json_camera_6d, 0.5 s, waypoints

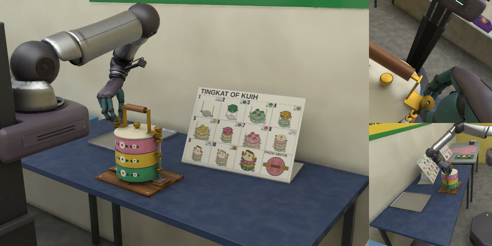R -237 -21 1577, 16 97 20, -54 25 -80, 21, tips 15 29 124, 24 64 126, 6 65 125, -10 40 61, -21 39 55. Base. Camera 659, -1 -95 -30
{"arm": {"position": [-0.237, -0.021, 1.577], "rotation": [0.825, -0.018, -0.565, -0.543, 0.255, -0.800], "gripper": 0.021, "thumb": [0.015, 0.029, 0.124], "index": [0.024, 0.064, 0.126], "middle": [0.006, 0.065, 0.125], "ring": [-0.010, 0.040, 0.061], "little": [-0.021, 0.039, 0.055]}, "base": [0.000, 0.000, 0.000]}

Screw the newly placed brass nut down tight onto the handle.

{"arm": {"position": [-0.235, -0.022, 1.578], "rotation": [-0.129, 0.129, -0.983, -0.992, -0.032, 0.126], "gripper": 0.006, "thumb": [0.017, 0.040, 0.122], "index": [0.023, 0.059, 0.124], "middle": [0.006, 0.061, 0.123], "ring": [-0.010, 0.041, 0.057], "little": [-0.021, 0.040, 0.052]}, "base": [0.000, 0.000, 0.000]}
